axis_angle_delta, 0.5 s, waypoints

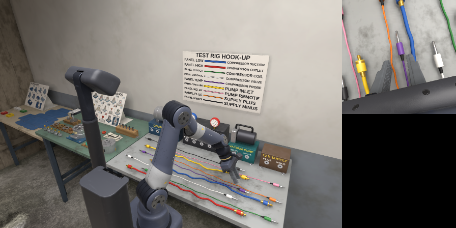R 420 -276 888, 0 -49 -87, -100 0 0, 29. Base. Camera -466 -441 1643, 77 49 -41, 52 -85 -3

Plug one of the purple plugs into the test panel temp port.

position: 0.0 -0.4 -1.0; rotation: -0.43 -0.09 -0.90 2.0
base: 0.0 0.0 0.0
